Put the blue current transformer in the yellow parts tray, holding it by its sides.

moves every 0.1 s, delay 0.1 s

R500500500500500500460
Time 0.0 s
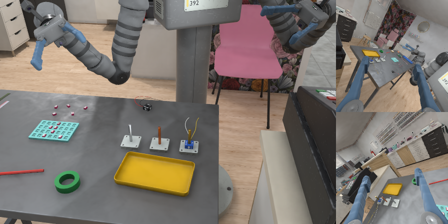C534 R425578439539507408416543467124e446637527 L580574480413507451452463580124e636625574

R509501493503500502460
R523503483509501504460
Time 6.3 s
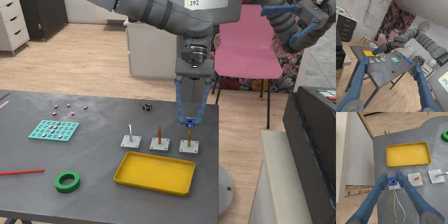C534 R512617414491580441401500515023e441533450 L580574480413507451452463580124e636625574

R484493467
R479502458
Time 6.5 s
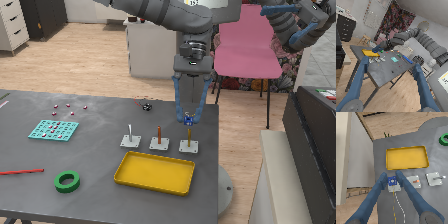C534 R510615410491580441401500515023e439531451 L580574480413507451452463580124e636625574

R476512451
R474520448
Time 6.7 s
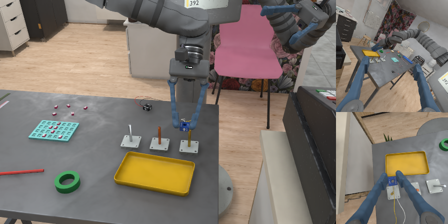C534 R506615403490580441401499515023e437532452 L580574480413507451452463580124e636625574

R475529449
R476535453e495523499
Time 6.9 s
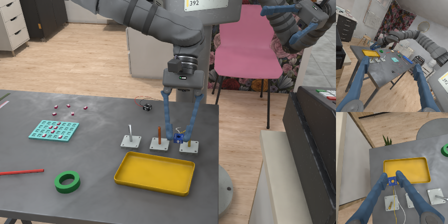C534 R502619394490580441401499515023e434535452 L580574480413507451452463580124e636625574

R481538463e500523498
R486536473e502521497
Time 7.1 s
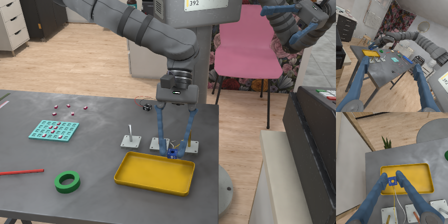C534 R499625386490580441401499515023e433538452 L580574480413507451452463580124e636625574

R492526484e502515498
R496514492
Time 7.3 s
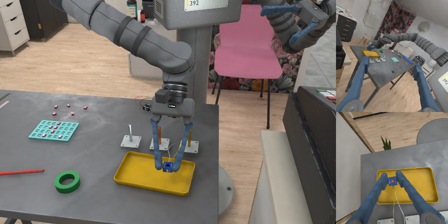C534 R496630382490580441401499515023e433542451 L580574480413507451452463580124e636625574

hold
hold
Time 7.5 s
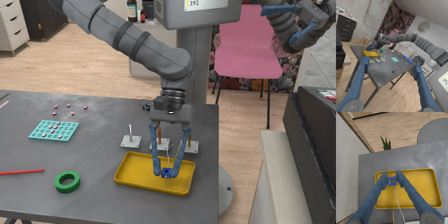C534 R496632381491580441401500515023e434544451 L580574480413507451452463580124e636625574

hold
hold
R500508500
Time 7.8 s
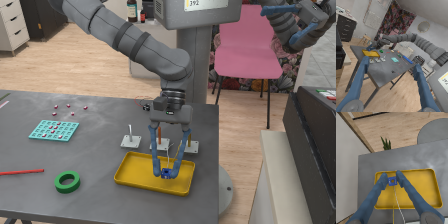C534 R496633381491580441401500515023e434544451 L580574480413507451452463580124e636625574

R500515500
R500518500
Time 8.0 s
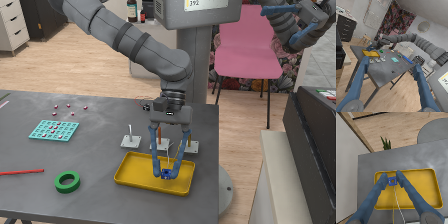C534 R496634381491580441401500515023e434544451 L580574480413507451452463580124e636625574

R501515500499500500517
hold
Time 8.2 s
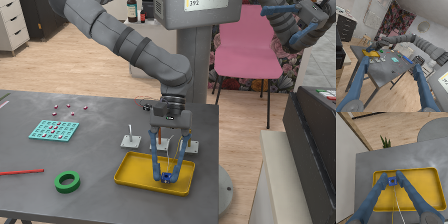C534 R496637380491580441401500515023e434546451 L580574480413507451452463580124e636625574

R500505500
hold
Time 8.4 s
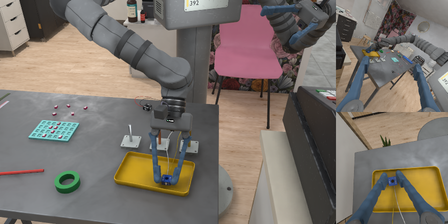C534 R496638381491580440401500515023e435547451 L580574480413507451452463580124e636625574

hold
hold
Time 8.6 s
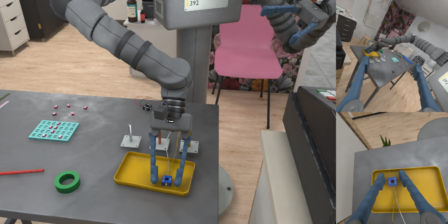C534 R496639381491580440401500515040e435548451 L580574480413507451452463580124e636625574

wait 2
R501485504
R501469508500500500515
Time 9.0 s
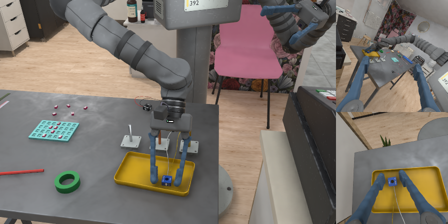C534 R496639381491580440401500515040e435548451 L580574480413507451452463580124e636625574

R503454513
R503448518501500500531e488469508
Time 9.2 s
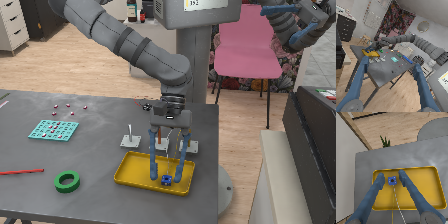C534 R496635382491579440401500515040e434546451 L580574480413507451452463580124e636625574

R503448522e489468509
R504452524e490471509
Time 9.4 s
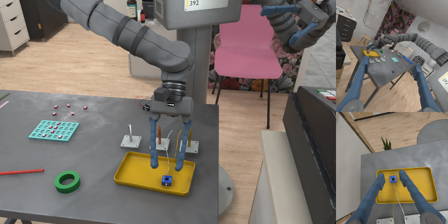C534 R496626384491579440401500515049e432541452 L580574480413507451452463580124e636625574

R503468518e494480506
R501483510
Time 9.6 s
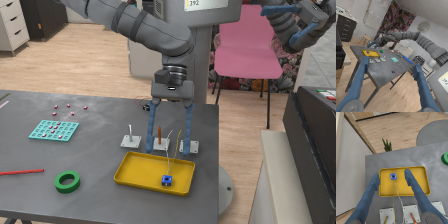C534 R497618388491580440401500515071e430536454 L580574480413507451452463580124e636625574

hold
hold
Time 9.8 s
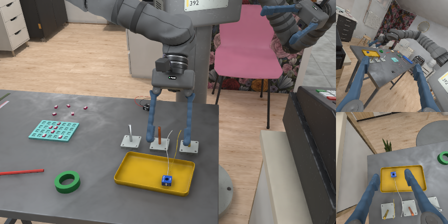C534 R497614390491580440401500515071e429534455 L580574480413507451452463580124e636625574

hold
hold
